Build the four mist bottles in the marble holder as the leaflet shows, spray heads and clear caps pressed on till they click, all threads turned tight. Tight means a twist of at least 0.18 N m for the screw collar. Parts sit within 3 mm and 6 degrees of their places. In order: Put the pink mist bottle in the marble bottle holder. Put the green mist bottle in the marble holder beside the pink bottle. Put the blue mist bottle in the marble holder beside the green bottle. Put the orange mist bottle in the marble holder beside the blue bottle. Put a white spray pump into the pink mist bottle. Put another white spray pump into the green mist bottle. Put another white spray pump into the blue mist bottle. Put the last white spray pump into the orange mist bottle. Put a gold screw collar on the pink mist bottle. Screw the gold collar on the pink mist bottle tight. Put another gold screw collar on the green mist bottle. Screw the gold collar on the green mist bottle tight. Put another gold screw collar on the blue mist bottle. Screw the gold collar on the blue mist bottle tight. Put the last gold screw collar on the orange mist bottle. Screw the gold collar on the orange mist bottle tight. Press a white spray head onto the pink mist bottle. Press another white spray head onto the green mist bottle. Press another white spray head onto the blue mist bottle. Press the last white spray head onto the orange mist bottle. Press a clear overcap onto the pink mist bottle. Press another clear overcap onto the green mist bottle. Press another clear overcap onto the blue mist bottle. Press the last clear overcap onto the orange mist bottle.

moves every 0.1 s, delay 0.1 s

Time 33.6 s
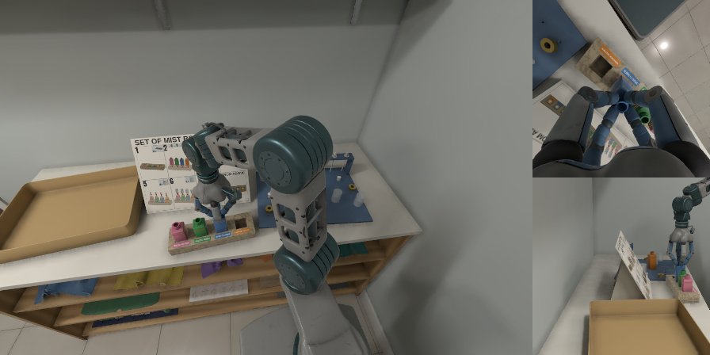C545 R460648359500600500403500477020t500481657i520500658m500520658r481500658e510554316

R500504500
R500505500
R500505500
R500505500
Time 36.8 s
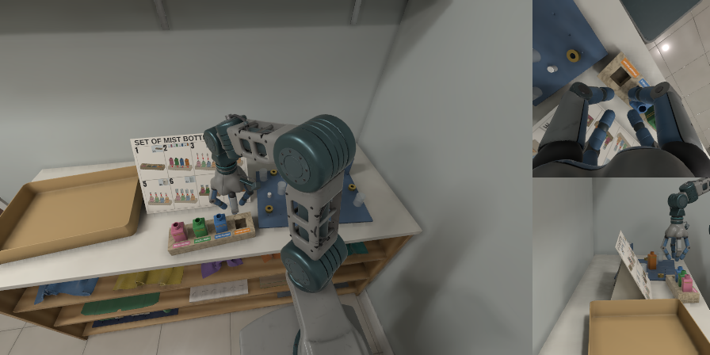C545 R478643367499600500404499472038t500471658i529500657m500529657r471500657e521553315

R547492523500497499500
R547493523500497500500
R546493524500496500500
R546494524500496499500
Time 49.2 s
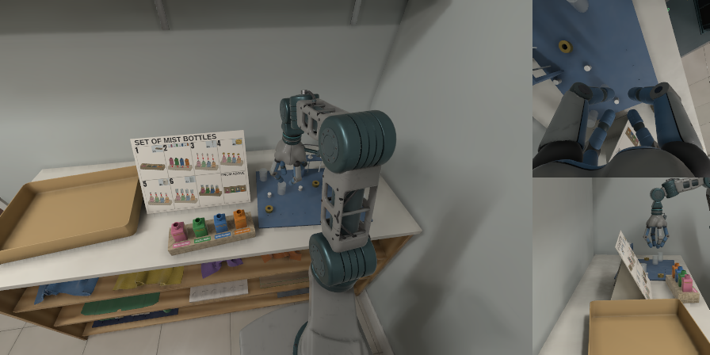C545 R526639395500600500409500459037t500472657i529500658m500528657r471500658e540556328

R542498529501496500500
R538497526501496500500
R533497523501497500500
R525498517501498499500
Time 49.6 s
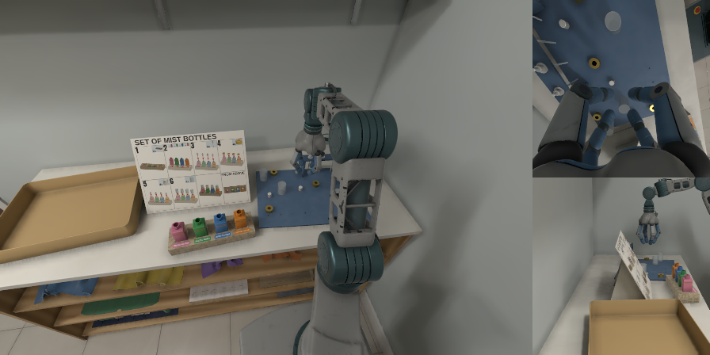C545 R542638405499600500411499454037t500472657i529500658m500528657r471500658e545559335

R516499511500499499500
R507500505
R502500502501500500500
hold
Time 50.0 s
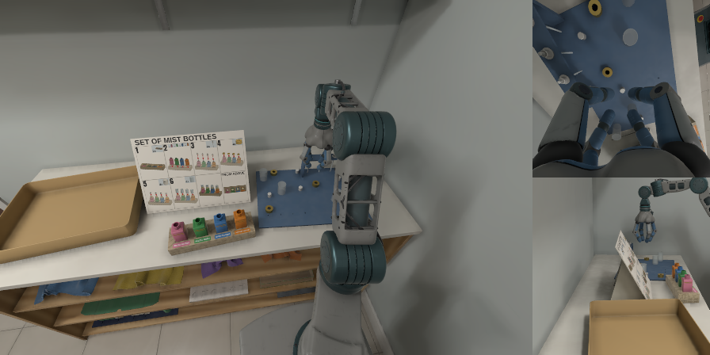C545 R550638411500600499412500452037t500472657i529500658m500528657r471500658e548562339

hold
B501500500
B509500498
B524500496
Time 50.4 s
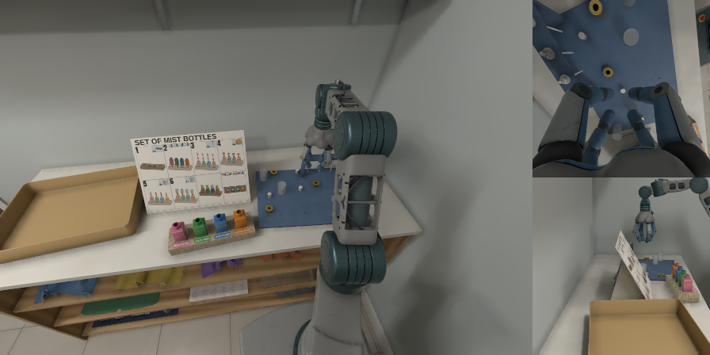C545 R549638411500600500412500452037t500472657i529500658m500528657r471500658e548562339

B539500493
B547500491
B547500490
B540500492
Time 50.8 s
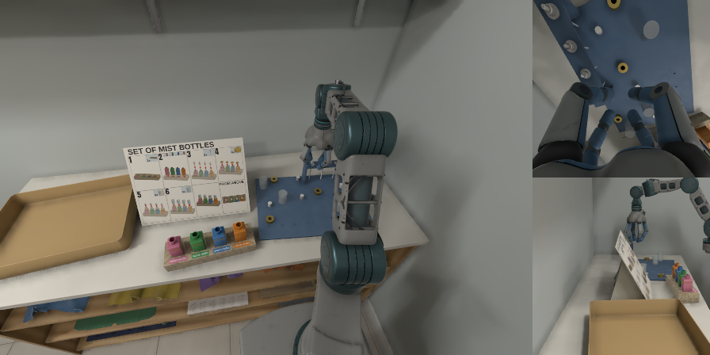C545 R549638410500600500412500452037t500472657i529500658m500528657r471500658e548562341

B528500494
hold
hold
hold
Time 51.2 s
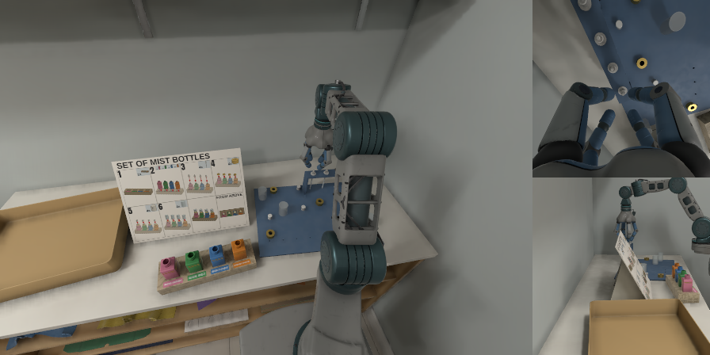C545 R549638410500600500412500452037t500472657i529500658m500528657r471500658e548562339

hold
hold
hold
hold
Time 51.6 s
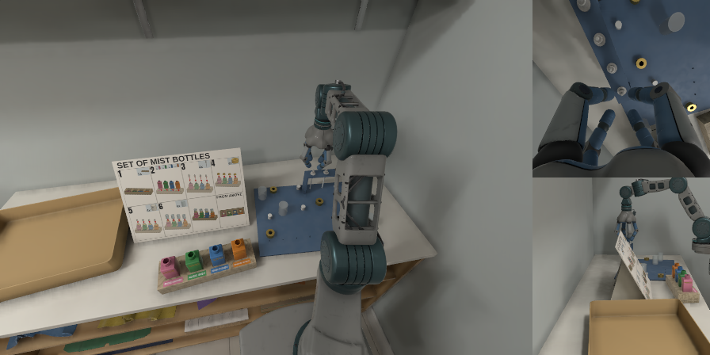C545 R549638411500600500412500452037t500472657i529500658m500528657r471500658e548562339

hold
hold
hold
hold
R500509499t500501499i497500499m500498499r503500499
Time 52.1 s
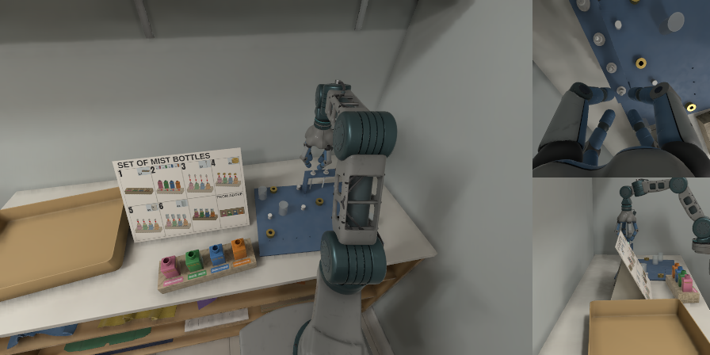C545 R549638411500600500412500452037t500472657i529500658m500528657r471500658e548562339

R501518499t500506498i490500496m500491497r510500496
R501522499t500501500i497500499m500498500r503500499
R501521499t500505498i491500497m500492497r509500497
R500518499t500501501i501500502m500500502r499500502
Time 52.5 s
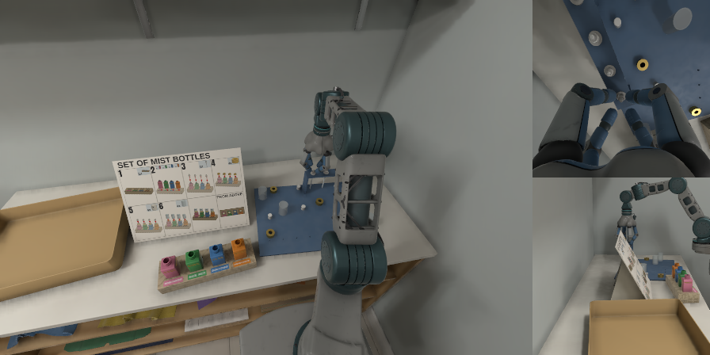C545 R550646410500600500412500452029t500475656i522500656m500523656r478500656e548563340

R500513500t500502499i497500499m500496499r503500499
R500507500t500500502i503500502m500502502r497500502
Rt500502499i495500498m500495498r505500498
Rt500507497i487500495m500488495r513500495
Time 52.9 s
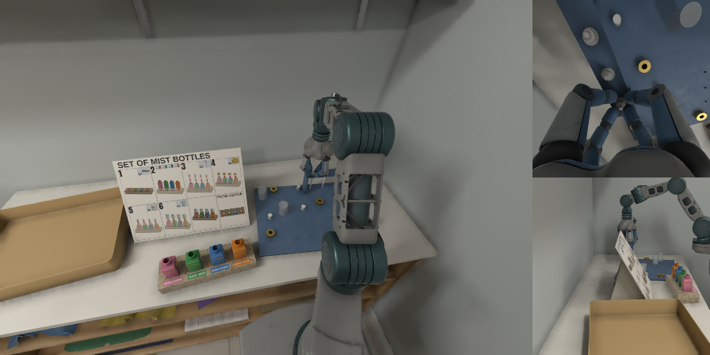C545 R550649410500600500412500452024t500478657i521500656m500521656r479500656e548563341

R500501500t500499501i502500501m500502501r498500501
Rr493500503
R500500500i510500504r490500504
R500502501t500496502i504500502r496500502
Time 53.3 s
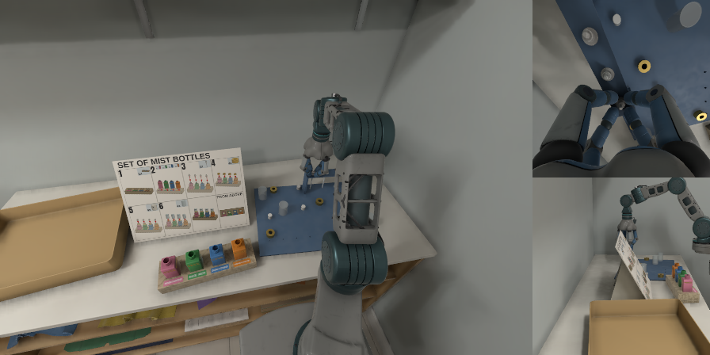C545 R550649410500600500412500452023t500479657i522500657m500521657r478500657e548563341

Ri502500501m500503501r497500501
Rt500497501i502500501
Rt500496501r497500501
Rm500503501
Ri502500501
R501501500i503500501
R501500500t500497501r497500501
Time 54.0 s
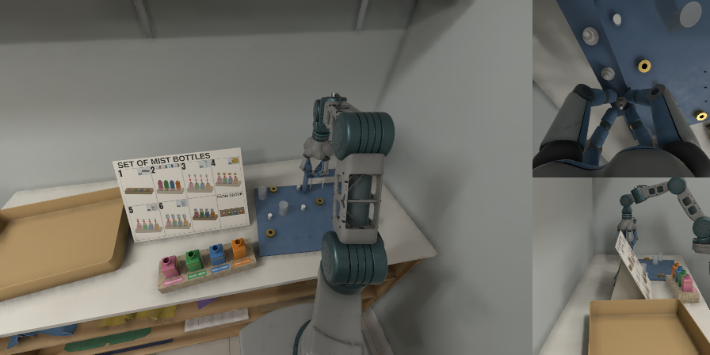C545 R550649410500600500412500452028t500476657i523500657m500523657r477500657e548563341

Rt500498501m500502501
Ri500500501r500500501
Rt500499501i499500500r501500500
Rm500501501
Rt500505500i493500499m500496500r507500499
Rt500506500m500494500
Rt500506500
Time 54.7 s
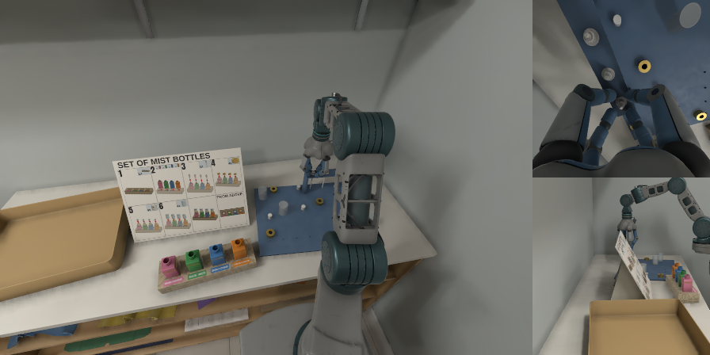C545 R550649410500600500412500452026t500477658i521500658m500523658r479500658e548563341

Rt500506500i495500500m500494500r505500500
R499501500t500506499i495500500m500494499r505500500
Rt500506499i495500500m500494499r505500500
Rt500506500i495500500m500494500r505500500
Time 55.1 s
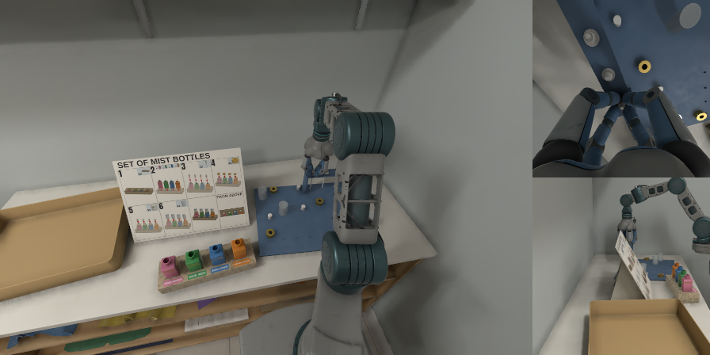C545 R550649410500600500412500452012t500485657i515500657m500516657r485500657e548563341

Rt500501499i497500499m500497499r503500499
Rt500505497i492500495m500492495r508500495
Rt500508494i486500491m500486491r514500491
R500499500t500509494i485500491m500485491r515500491
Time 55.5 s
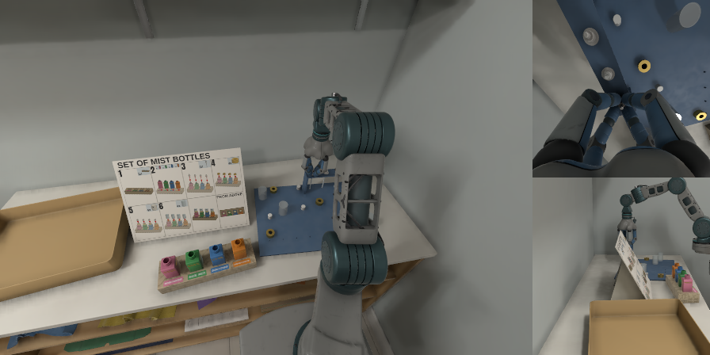C545 R550649410500600500412500452009t500486657i514500657m500514657r486500657e548563341

R500489500t500509495i486500492m500486492r514500492
R500476500t500508496
R500463500
R500456500
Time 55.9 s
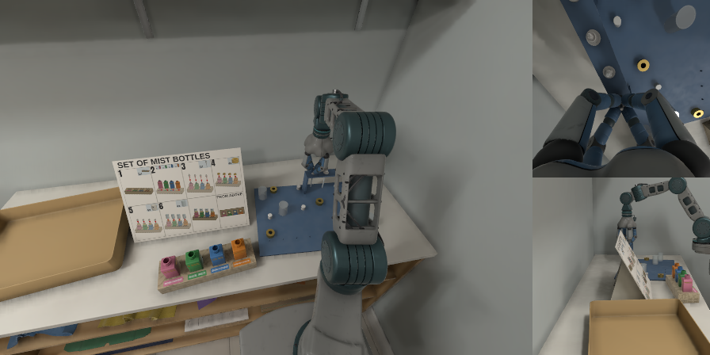C545 R550643410500600500412500452008t500487656i513500657m500514657r487500657e548562339

R500460500
R500467500
R498473500
R494477496
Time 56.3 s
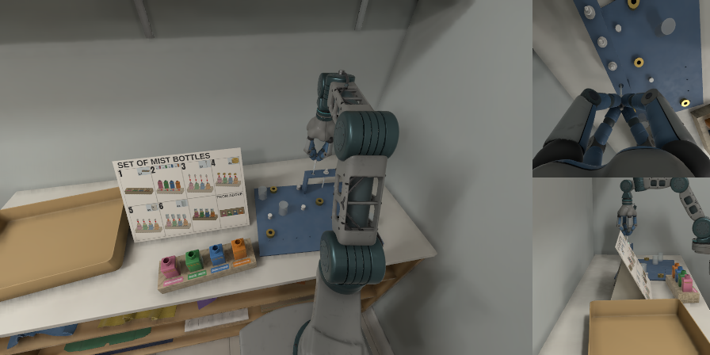C545 R550626410500600501412500452008t500487656i513500657m500514657r487500657e547561338

R480485485
R465493473
R453498464
R449499461
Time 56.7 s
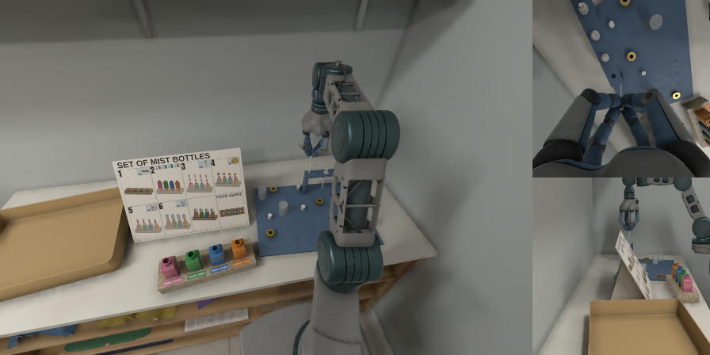C545 R539621402500600501412500452008t500487656i513500657m500514657r487500657e542556328

R448499460
R448498460
R448498460
R448499460
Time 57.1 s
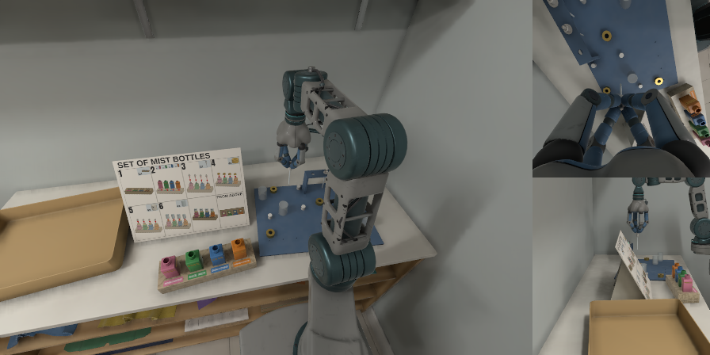C545 R517620386500600501412501452008t500487656i513500657m500514657r487500657e536553315

R448499460
R448498460
R448498460
R448499460
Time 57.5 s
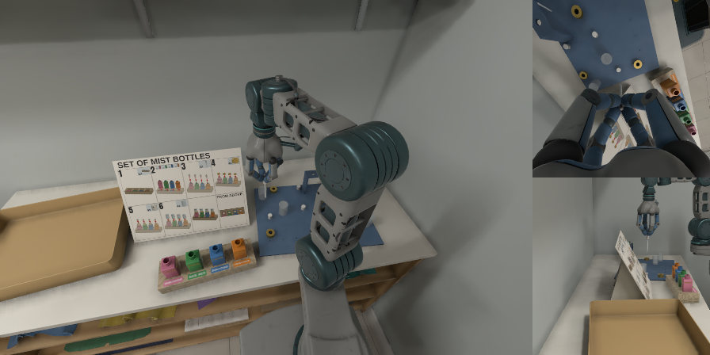C545 R494620369500600501412501452008t500487656i513500657m500514657r487500657e532552307

R447499460
R447499460
R448499461
R449499461
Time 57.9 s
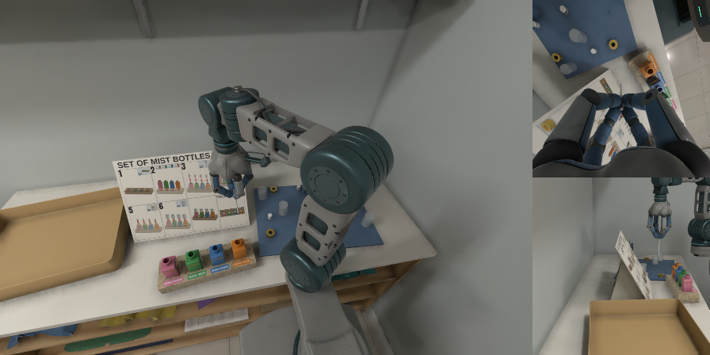C545 R474620354500600501412500452008t500487656i513500657m500514657r487500657e526552304

R450498461
R451498462
R453499465
R456500467
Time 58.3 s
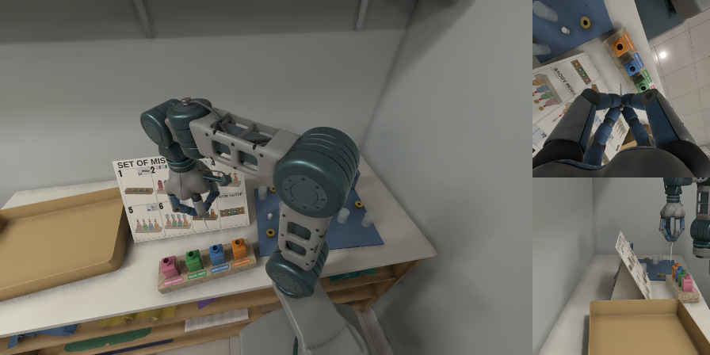C545 R450619336500600500412500452008t500487656i513500657m500514657r487500657e512552303

R459499468500500500500
R462500470
R469505476
R478509484
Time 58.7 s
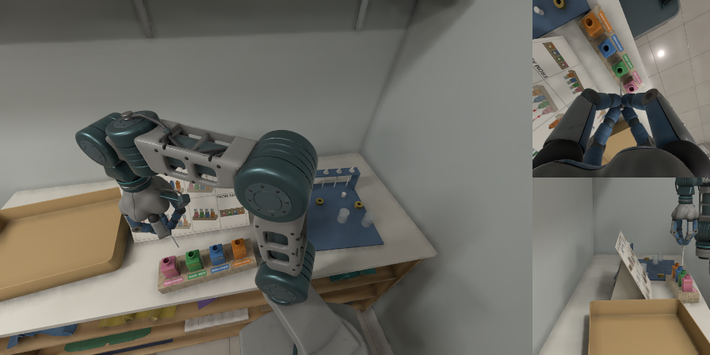C545 R435619324501600500412501453008t500487656i513500657m500514657r487500657e502552301

R489510492
R496509497
R500507499
R500505500
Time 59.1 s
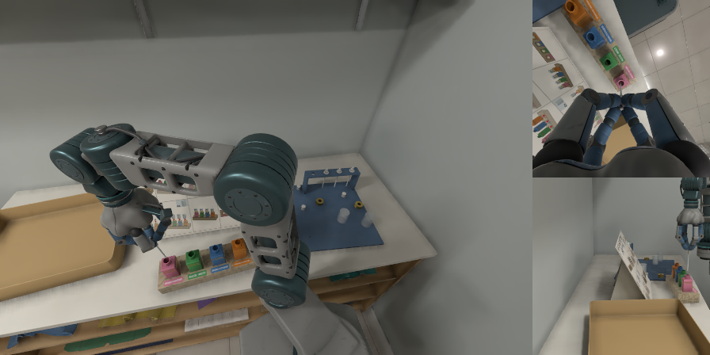C545 R428623320501600500412501453008t500487656i513500657m500514657r487500657e497553301

hold
hold
hold
hold
hold
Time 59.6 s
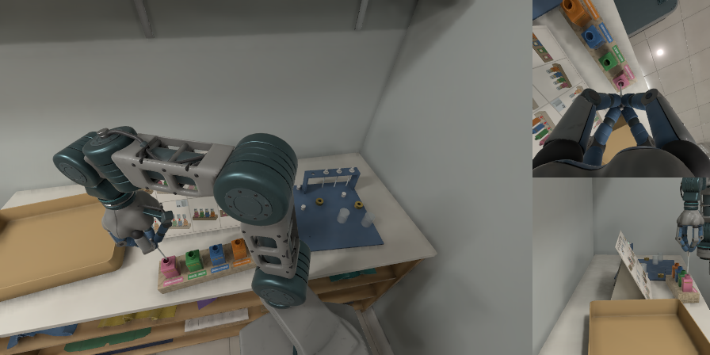C545 R428624320500600500412500452008t500487656i513500657m500514657r487500657e497553301

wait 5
R499504501499500501500
R498509502499500502500
R499513502
R500517501
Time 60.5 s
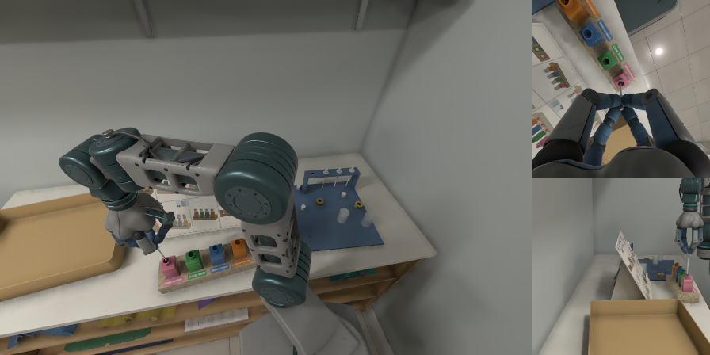C545 R428627320499600499412498452008t500487656i513500657m500514657r487500657e497553301

R501527500
R501536500
R501535500
R500530500
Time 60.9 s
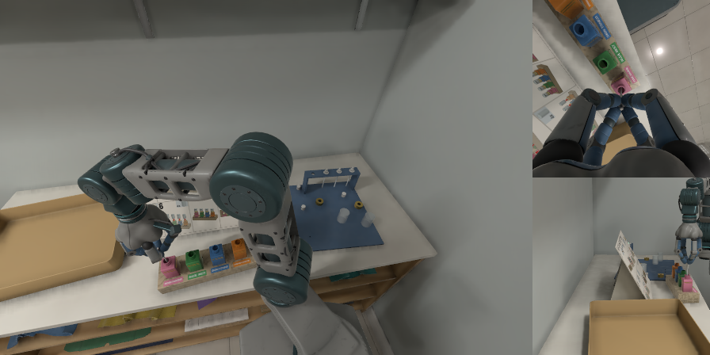C545 R428641320499600499412499453008t500487656i513500657m500514657r487500657e495554303

R500521500
R500515500
R500510500
R501509500
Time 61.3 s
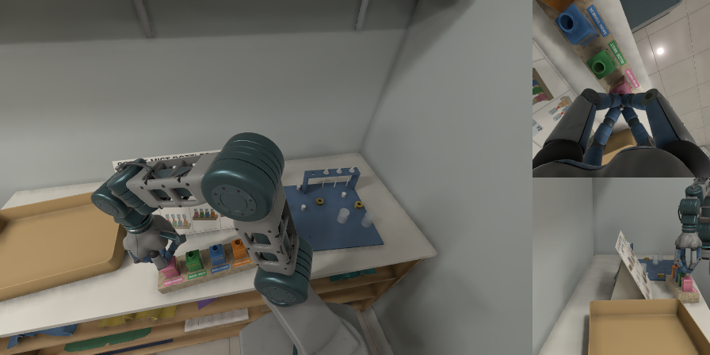C545 R428648320499600499412499452008t500487656i513500657m500514657r487500657e493554303

R501505500
Rt500507497i486499492r514499492
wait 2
Rt500504498i493499496m500493496r507499496
Rt500500499i499500500m500501500r501500500
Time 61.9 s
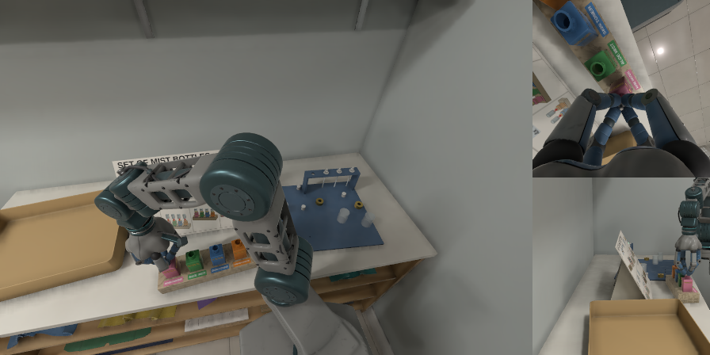C545 R428649320499600499412498452008t500487657i513500657m500514657r487500657e492555304

Rt500498500i502500500m500502500r498500500
Rt500496500i504500500m500504500r496500500
R500501500t500492500i508500500m500507500r492500500
Ri508500500m500507500r492500500
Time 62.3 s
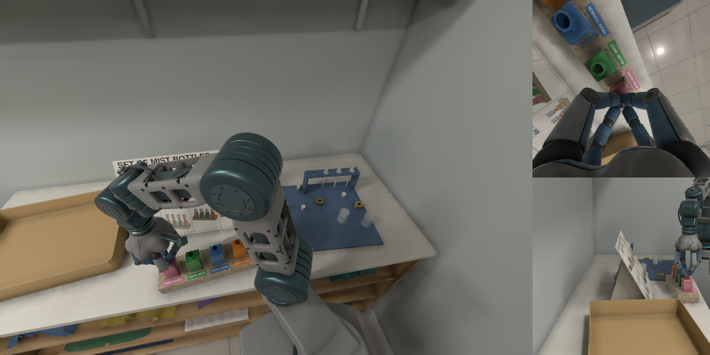C545 R428649320498600499412498452015t500483657i517500657m500517657r483500657e492555304

Rt500495500
Rt500498501
R500493500
R500482500
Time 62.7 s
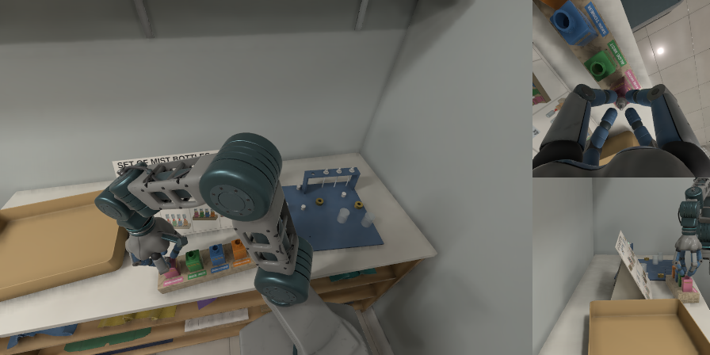C545 R428649320499600499412498452027t500477657i523500657m500523657r477500657e493554303

R507474505
R521474515
R534480524
R542490529
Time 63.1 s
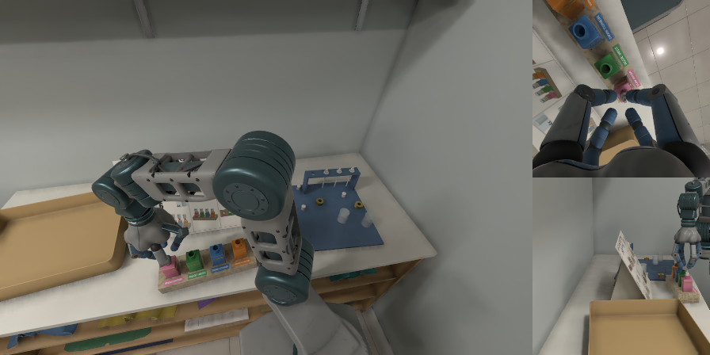C545 R434639324498600500412498452027t500477657i524500657m500523657r476500657e502553304

R546496532
R550498534
R553498536
R554497537500500499500
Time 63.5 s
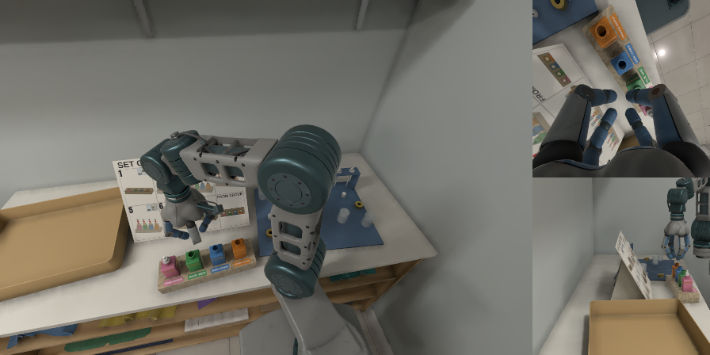C545 R454637338498600499412498452027t500477657i524500657m500523657r476500657e518552305

R554497538
R555497538
R555498538
R555498538
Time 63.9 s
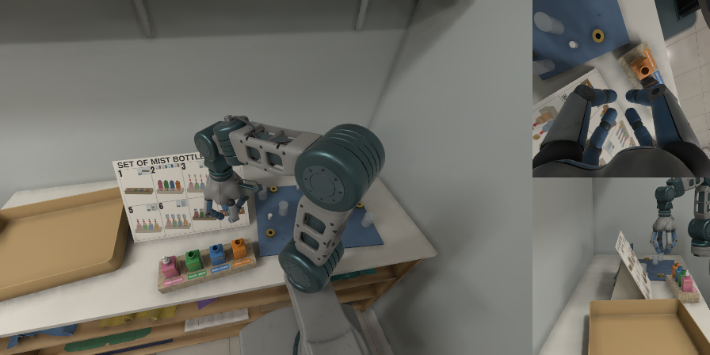C545 R478636354498600499412498452027t500477657i524500657m500523657r476500657e529552306

R555497538
R555497538
R555497538
R554498539
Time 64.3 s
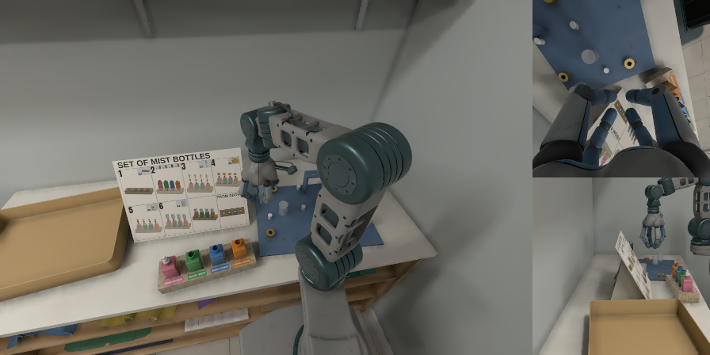C545 R501635370498600499412498452027t500477657i524500657m500523657r476500657e536552310

R554498539
R555497538
R555497537
R553498537501500499500
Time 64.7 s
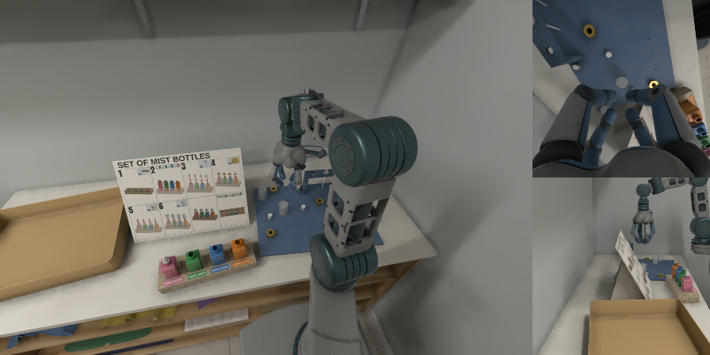C545 R525634386499600499412498452027t500477657i524500657m500523657r476500657e542554319

R551498537
R547498534
R545498532501501499500
R543498531
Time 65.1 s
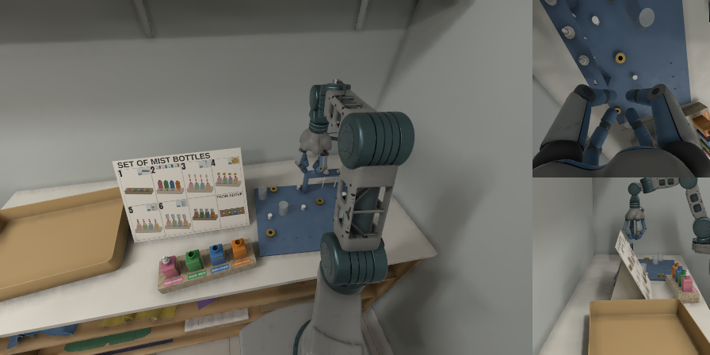C545 R547633400499600499412499452027t500477657i524500657m500523657r476500657e549558331

R538501527
R529506521
R518509514
R508510507
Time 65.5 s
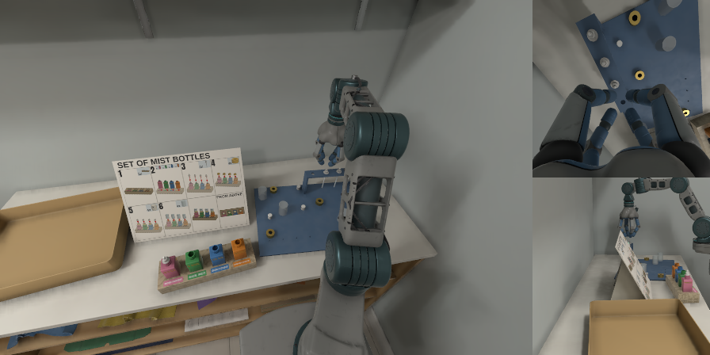C545 R562634410500600499412499452027t500477657i524500657m500523657r476500657e554563340

R503509502
R500506500
R499503500
hold
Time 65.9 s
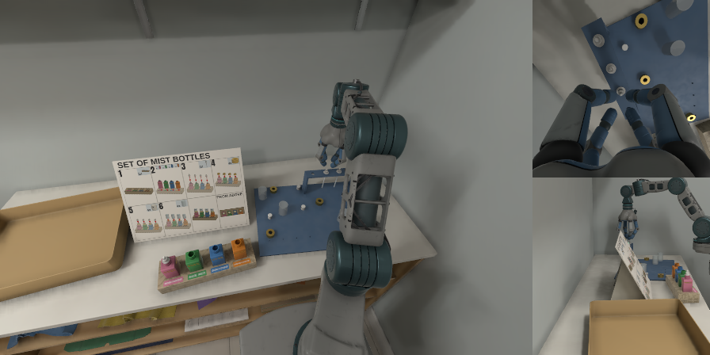C545 R563638412500600499412500453027t500477657i524500657m500523657r476500657e554564341

R500500500
hold
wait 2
R501509500
R501518500
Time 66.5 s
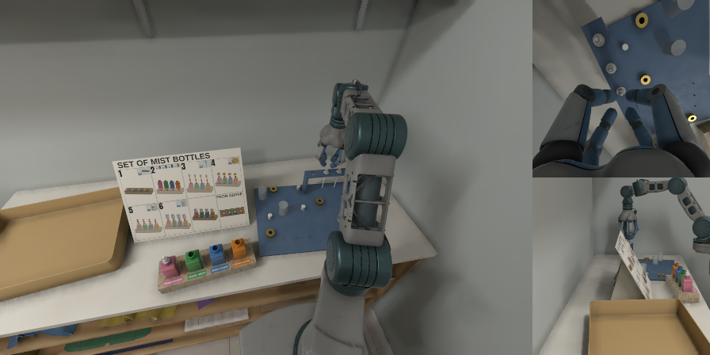C545 R563639412500600500412500453027t500477657i524500657m500523657r476500657e555564341

R500523499
R500521499
R500517500
R500513500
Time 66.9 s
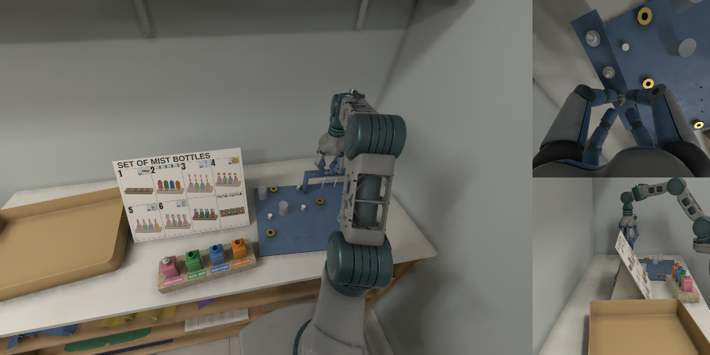C545 R564648411500600499412500453027t500477657i524500657m500523657r476500657e555565342

R499507500
hold
Rt500499500
hold
Rt500504500i496500500m500496500r504500500
